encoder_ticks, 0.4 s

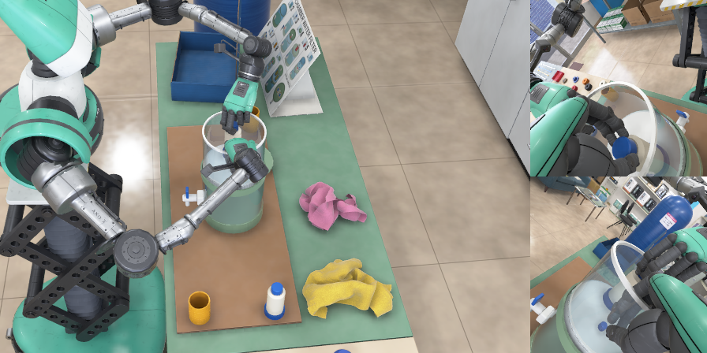R joints 58 45 -51 97 111 -74 -60, 449 -73 281, -1 28 -96, -15 95 28, 0, tips 16 39 124, 22 53 124, 5 49 124, -12 50 121, -27 62 109. L joints 98 33 -91 82 128 -80 -73, 458 45 321, 0 0 -100, 50 87 0, 20, tips 23 -29 124, 24 -64 125, 5 -63 124, -10 -43 56, -22 -42 51. Torso joints 320. Base. Camera 347 -1291 1536, 11 68 -72, 99 -10 5
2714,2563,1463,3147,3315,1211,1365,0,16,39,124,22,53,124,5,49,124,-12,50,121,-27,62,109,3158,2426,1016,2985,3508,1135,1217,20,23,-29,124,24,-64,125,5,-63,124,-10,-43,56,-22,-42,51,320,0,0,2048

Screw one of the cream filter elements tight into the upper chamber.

2712,2561,1465,3146,3318,1212,1362,0,18,73,106,19,32,112,5,40,118,-11,45,118,-27,62,108,3159,2439,1015,3008,3501,1160,1252,22,23,-27,124,24,-66,125,5,-64,124,-10,-42,56,-21,-42,51,320,0,0,2048
